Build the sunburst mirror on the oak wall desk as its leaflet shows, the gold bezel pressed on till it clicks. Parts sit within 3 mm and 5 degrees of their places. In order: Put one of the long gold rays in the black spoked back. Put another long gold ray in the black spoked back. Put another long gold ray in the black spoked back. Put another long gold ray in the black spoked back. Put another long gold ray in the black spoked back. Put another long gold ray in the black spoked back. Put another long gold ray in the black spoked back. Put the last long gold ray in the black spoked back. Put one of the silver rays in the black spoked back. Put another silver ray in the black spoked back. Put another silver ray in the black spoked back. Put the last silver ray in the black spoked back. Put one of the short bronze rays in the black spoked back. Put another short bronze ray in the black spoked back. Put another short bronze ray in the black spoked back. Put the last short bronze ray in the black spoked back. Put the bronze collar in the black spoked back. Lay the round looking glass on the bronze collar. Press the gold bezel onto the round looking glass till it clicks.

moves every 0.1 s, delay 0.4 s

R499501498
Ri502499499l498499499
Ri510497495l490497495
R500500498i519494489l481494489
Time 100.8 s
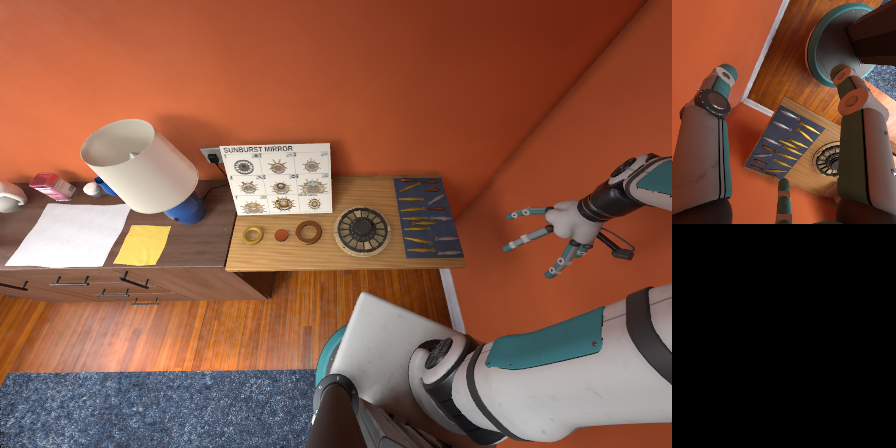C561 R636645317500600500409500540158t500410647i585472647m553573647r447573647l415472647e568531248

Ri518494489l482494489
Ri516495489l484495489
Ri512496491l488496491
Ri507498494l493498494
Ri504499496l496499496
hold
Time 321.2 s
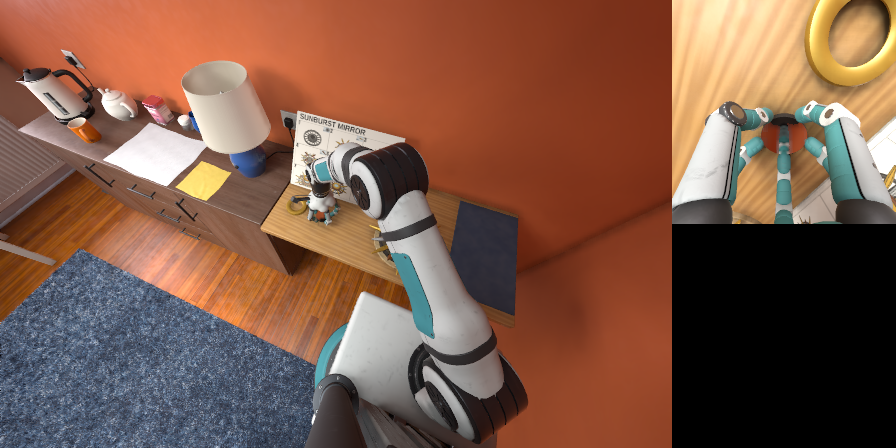C560 R490705380500600500573500568055t500465647i533489648m521529647r479529647l466489647e524573311

hold
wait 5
R500489498
R500478498
R500470499
R501469499
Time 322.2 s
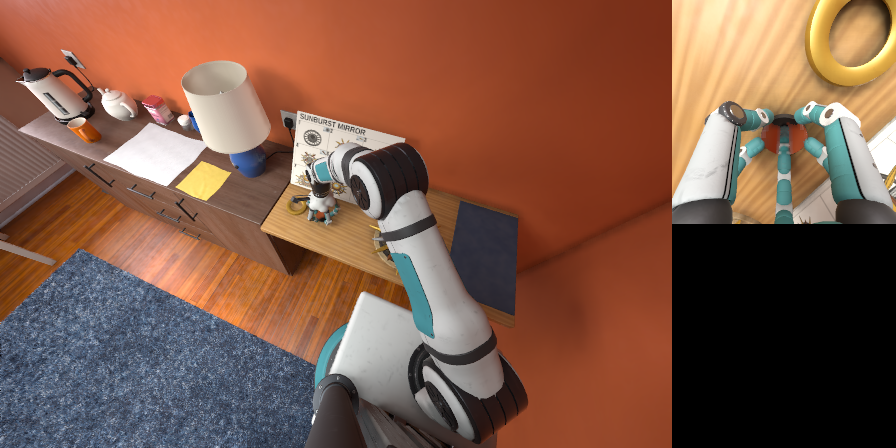C560 R490705380500600500573500568053t500467646i532489647m520528646r480529646l468490646e524573311

R504479498
R509492496
R519498492
R531498488
R544498483
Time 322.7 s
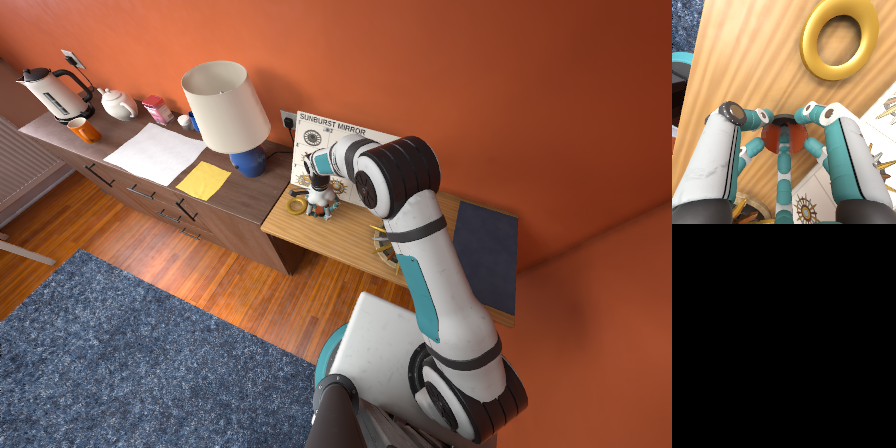C560 R490694379500600500573500569053t500467646i532489647m520528646r480529646l468490646e526567308

R553499480
R558499479
R559499478
R559499478
R559499478
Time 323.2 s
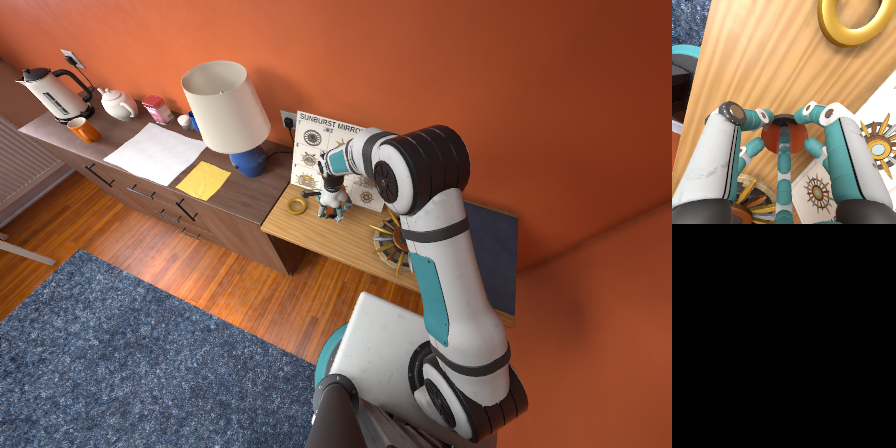C560 R504692374500600500573500568053t500467646i532489647m520528646r480529646l468490646e533560305

R559499477
R558499477
R556499479
R553499481i488506495l512503496
R544500483
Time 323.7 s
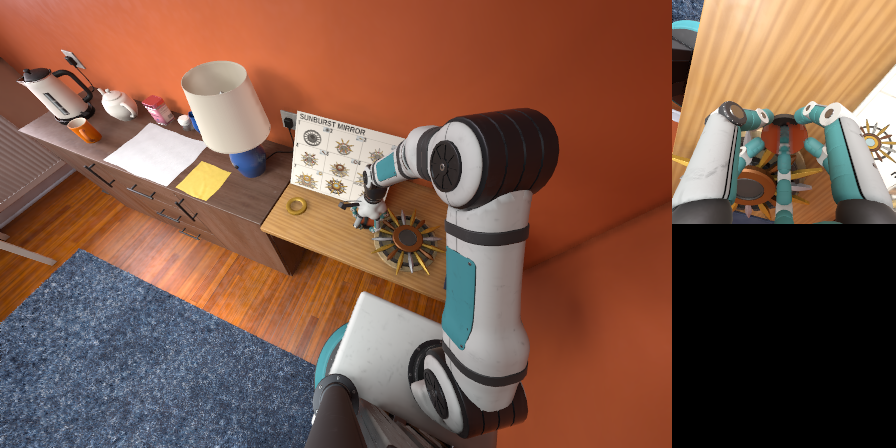C560 R536692363499600500573500569053t500467646i532489647m520528646r480529646l468490646e548550299

R532501488
R519501492
R509501496
hold
hold
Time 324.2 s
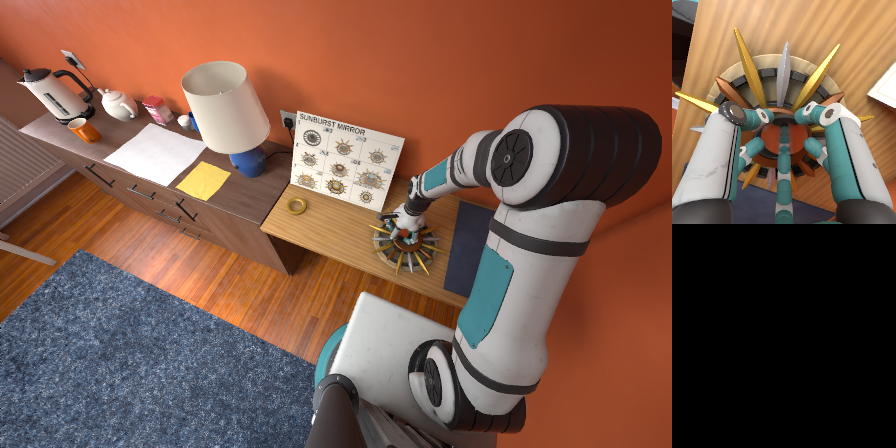C560 R565692353499600500573500569053t500467646i532490647m520528646r480529646l468490646e561545295

hold
hold
R500500499500500499500
R500501499
R500502499499500499500
